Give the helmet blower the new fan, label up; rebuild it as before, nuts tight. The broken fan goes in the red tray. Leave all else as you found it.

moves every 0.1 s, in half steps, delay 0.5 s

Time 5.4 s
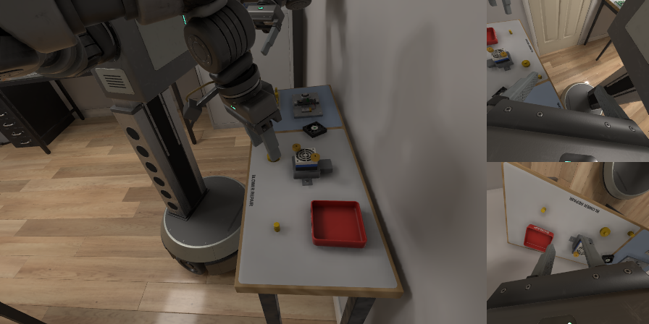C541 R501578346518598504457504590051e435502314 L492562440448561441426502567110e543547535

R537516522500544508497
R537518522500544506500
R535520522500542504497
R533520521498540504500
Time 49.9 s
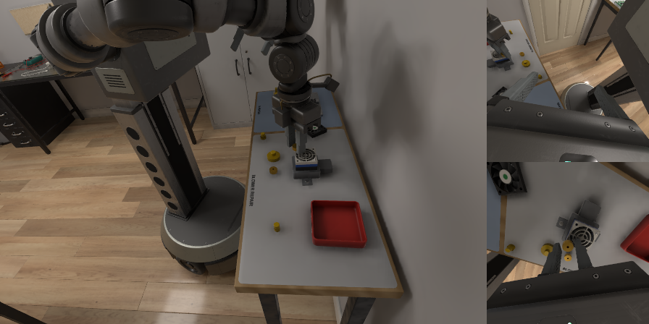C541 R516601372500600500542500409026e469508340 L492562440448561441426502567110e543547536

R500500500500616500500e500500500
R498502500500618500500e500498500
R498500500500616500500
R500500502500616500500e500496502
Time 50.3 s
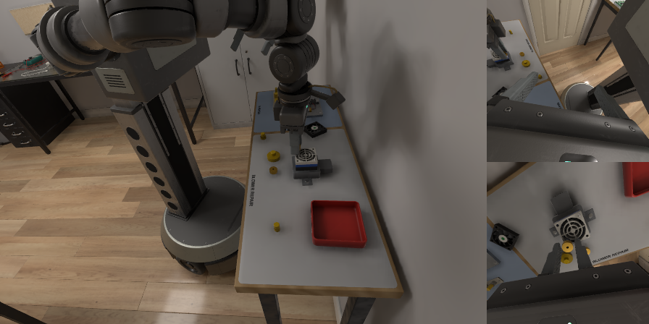C541 R516601371500600500460500408026e469510339 L492562440448561441426502567110e543547536

R500500500500618500500
R500498500500618500500e500490504
R498500500502618500500
R500500500500616500500e500504498
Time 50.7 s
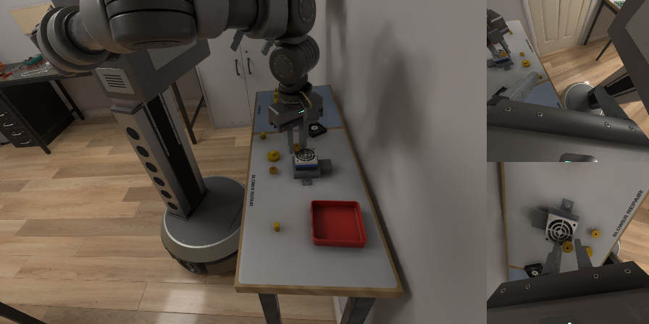C541 R516601371500600500405500468026e469510339 L492562440448561441426502567110e543547536

R500502498500618500500e500500500
R500500500500618500500
R500498502500616500500e500510496
R500500500500616500500e500502500
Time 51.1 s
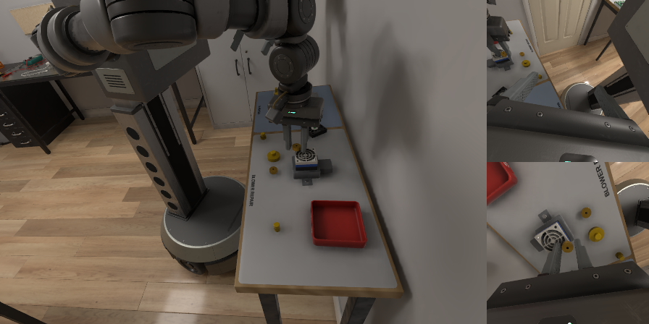C541 R516601372500600500413500549026e469510339 L492562440448561441426502567110e543547536

R500500500500592500500e498492500
R500500500500548500500
hold
hold
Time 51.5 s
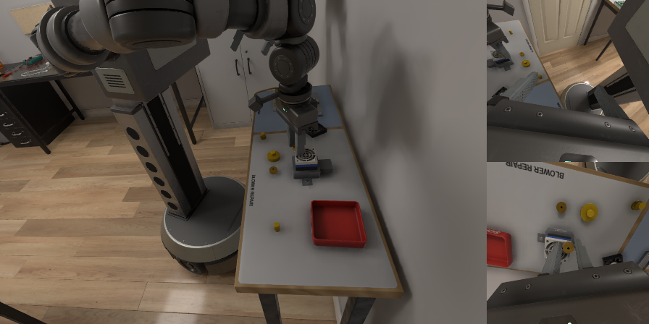C541 R516601371500600500478500597026e469510339 L492562440448561441426502567110e543547536

R498500500500498500474
hold
hold
hold
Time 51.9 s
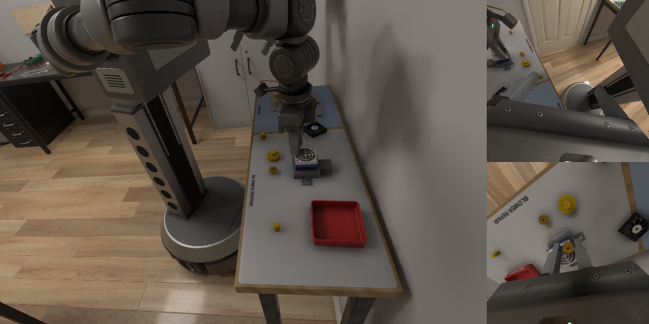C541 R516601372500600500539500592026e470510339 L492562440448561441426502567110e543547536

hold
hold
hold
hold
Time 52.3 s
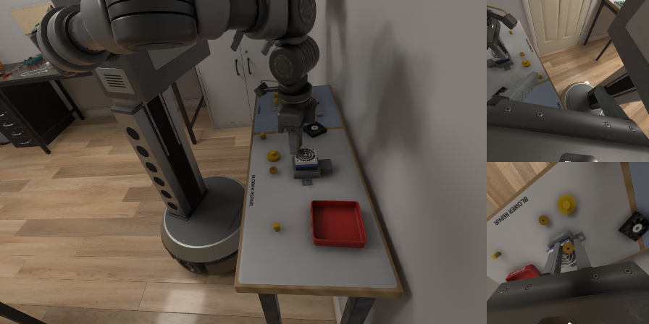C541 R516601372500600500539500592019e470510339 L492562440448561441426502567110e543547536

R500498500500454500500
R500498500500408500500e500480508
R500498500500384500500
R500496500500384500500
R500496500500384500500e501474512
R500496500500384500500
R500496500500384500500
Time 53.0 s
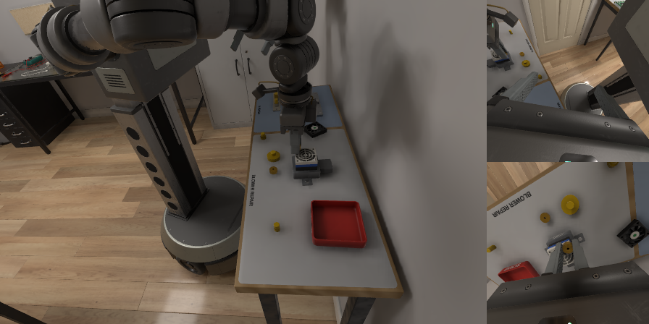C541 R516601372500600500518500598019e470510339 L492562440448561441426502567110e543547536

R500494502500382500500e501474514
R498494502500382500500
R498494502500384500500e500486508
R498494502500382500500
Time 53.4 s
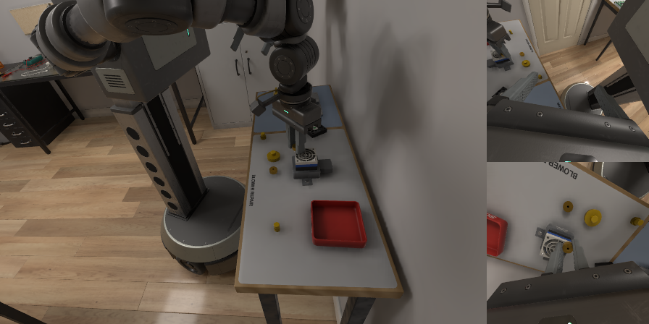C541 R516601371500600500440500580019e470505341 L492562440448561441426502567110e543547536

R498494502500382500500e500496502
R498494502500384500500
R498494502500382500500e498500498
R496494502500384500500
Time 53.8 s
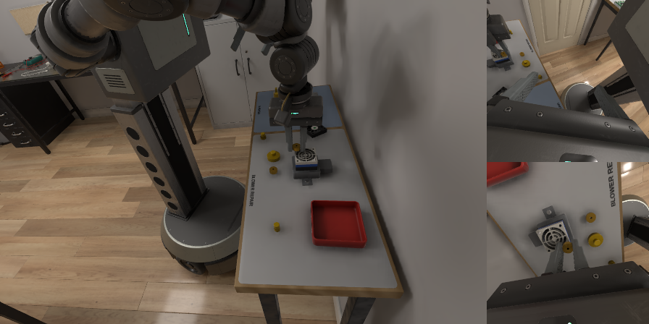C541 R516601371500600500400500510019e470501344 L492562440448561441426502567110e543547535

R496494500500384500500e498502496
R496494500500382500500
R496494500500384500500e498494500
R496494500500384500500e498500496
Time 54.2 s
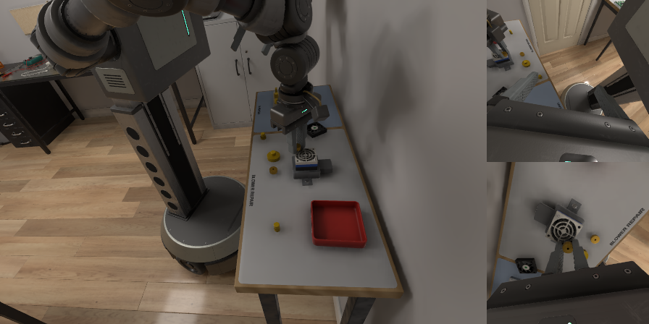C541 R517601371500600500427500432019e470499344 L492562440448561441426502567110e543547536

R496494500500382500500
R496494500500382500500e498500496
R496494498500384500500
R496494498500382500500e498502496
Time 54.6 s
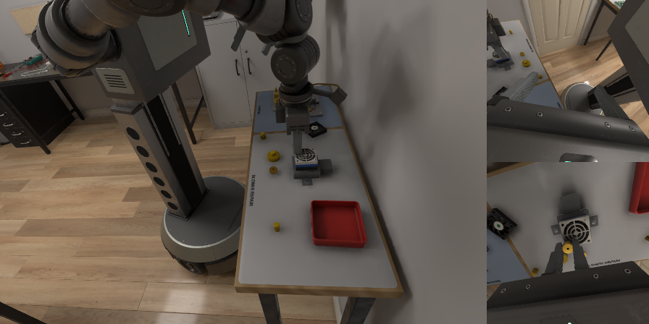C541 R517601372500600500501500400019e470499345 L493562440448561441426502567110e543547536

R498494498500384500500
R498494498500384500500e498502496
R498494498500382500500
R498494498500384500500
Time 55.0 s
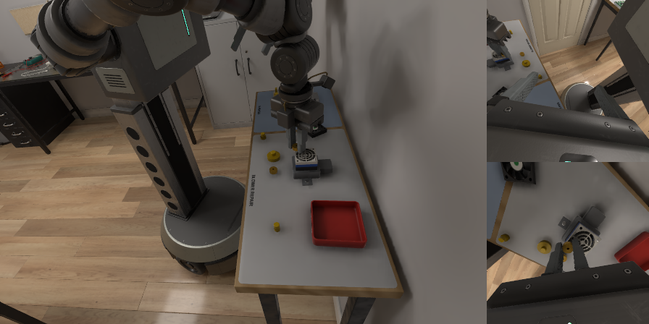C541 R517601372500600500575500434019e470499345 L492562440448561441426502567110e543547536

R498494498500390500500
R498494498500430500500
R500494498500472500500
hold
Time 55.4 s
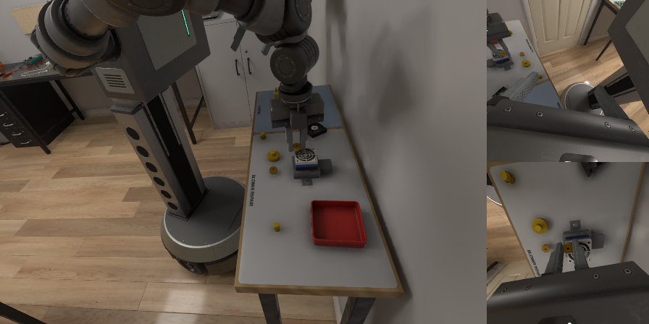C541 R516601372500600500599500511019e470499345 L492562440448561441426502567110e543547536

hold
R500494498500502498510
R500494498500502498507
hold
